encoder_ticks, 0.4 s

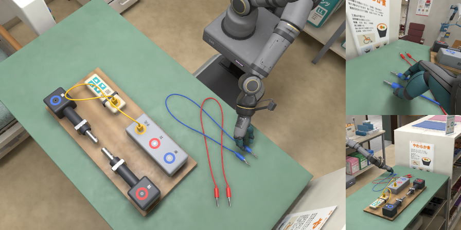R joints -88 44 -61 109 114 27 -37, 468 366 32, 0 59 -81, 100 1 1, 15, tips 13 20 104, 13 59 105, 6 37 62. Torso joints 482. Base. Camera 872 382 996, -29 -27 -92, -70 71 1
1043,2547,1358,3289,3343,2350,1628,15,13,20,104,13,59,105,6,37,62,482,0,0,2048

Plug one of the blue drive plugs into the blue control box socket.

1057,2583,1373,3289,3403,2373,1587,15,13,21,104,13,59,105,5,37,62,482,0,0,2048
